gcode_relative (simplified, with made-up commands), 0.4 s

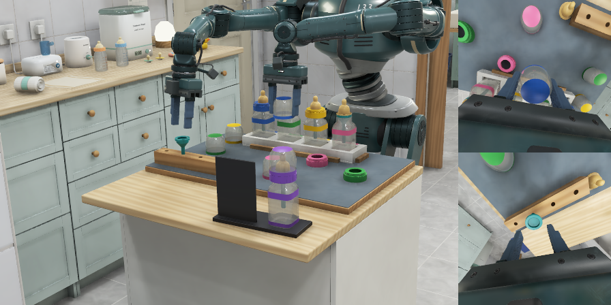R 654 -220 943, 15 -3 -99, 28 96 1, 50. L 486 0 962, 10 0 -99, 5 -100 1, 57. Base. Camera 2009 924 1401, -77 -56 -30, -58 81 -4

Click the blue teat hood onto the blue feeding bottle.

T2 G91 G1 X-55.8 Y-68.8 Z35.7 A0.2 B-0.4 C-1.8 S50.6
